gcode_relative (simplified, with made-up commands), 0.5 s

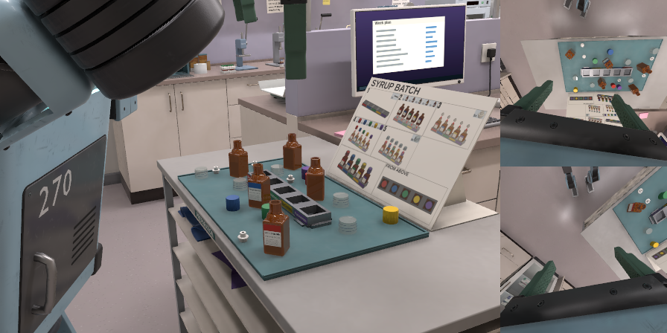R 426 -75 400, 0 0 -100, 0 100 0, 110. L 337 272 452, 12 5 -99, -22 97 2, 110. Base. Camera 424 -631 457, -10 95 -31, 100 9 -5

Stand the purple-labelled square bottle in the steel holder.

T2 G91 G1 X-6.5 Y108.4 Z11.6 A-0.6 B-5.6 C13.8 S110.0
